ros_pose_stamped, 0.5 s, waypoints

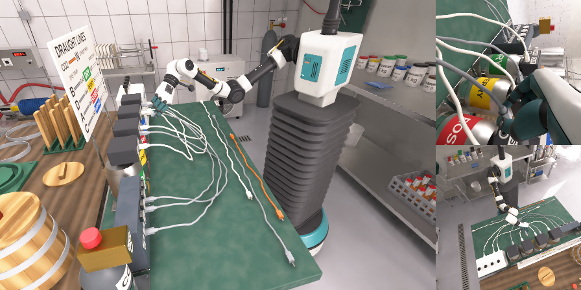R 684 -320 1021, 62 -24 -74, 35 94 0, 6, tips 16 31 124, 16 59 125, 6 45 62, -10 43 56, -22 42 51. Base. Camera 977 550 1444, -48 -67 -56, -81 59 -1
pose: {position: {x: 0.6835, y: -0.3203, z: 1.0214}, orientation: {x: 0.167, y: 0.919, z: -0.066, w: 0.352}}
gripper: {position: 0.0057}
thumb: {thumb_x: 0.0156, thumb_y: 0.0313, thumb_z: 0.1243}
index: {index_x: 0.0162, index_y: 0.0590, index_z: 0.1254}
middle: {middle_x: 0.0065, middle_y: 0.0450, middle_z: 0.0621}
ring: {ring_x: -0.0098, ring_y: 0.0433, ring_z: 0.0561}
little: {little_x: -0.0223, little_y: 0.0415, little_z: 0.0509}
base: {forward: 0.0000, left: 0.0000, turn_left: 0.000}

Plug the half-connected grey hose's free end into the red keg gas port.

pose: {position: {x: 0.7088, y: -0.3429, z: 1.0095}, orientation: {x: 0.163, y: 0.925, z: -0.060, w: 0.338}}
gripper: {position: 0.0000}
thumb: {thumb_x: 0.0180, thumb_y: 0.0479, thumb_z: 0.1193}
index: {index_x: 0.0187, index_y: 0.0439, index_z: 0.1202}
middle: {middle_x: 0.0065, middle_y: 0.0451, middle_z: 0.0620}
ring: {ring_x: -0.0098, ring_y: 0.0434, ring_z: 0.0561}
little: {little_x: -0.0220, little_y: 0.0415, little_z: 0.0510}
